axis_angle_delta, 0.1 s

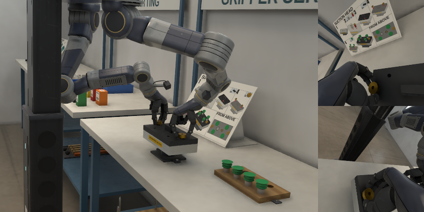R 354 -158 120, 0 1 -100, -76 65 0, 24, tips 15 25 124, 24 65 126, 6 64 125, -10 40 66, -21 39 59. L 355 39 121, 1 0 -100, -87 -50 -1, 25, tips 15 -25 124, 24 -67 125, 7 -63 126, -10 -40 66, -21 -40 59. Base. Camera -358 -1336 514, 45 87 -21, 89 -45 6

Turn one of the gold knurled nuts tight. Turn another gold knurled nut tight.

right position: 0.0 -0.1 -0.1; rotation: 0.09 0.12 -0.99 0.5; gripper: 0.7; thumb: 0.1 1.4 -0.3; index: -0.2 -1.0 -0.3; middle: 0.0 -0.6 -0.3; ring: 0.0 0.0 -0.3; little: 0.1 0.0 -0.3
left position: 0.1 0.0 -0.1; rotation: 0.04 0.06 -1.00 1.0; gripper: 0.8; thumb: 0.1 -0.9 -0.2; index: -0.1 0.5 -0.1; middle: -0.1 0.3 -0.2; ring: 0.0 0.0 -0.2; little: 0.0 0.0 -0.2
base: 0.0 0.0 0.0
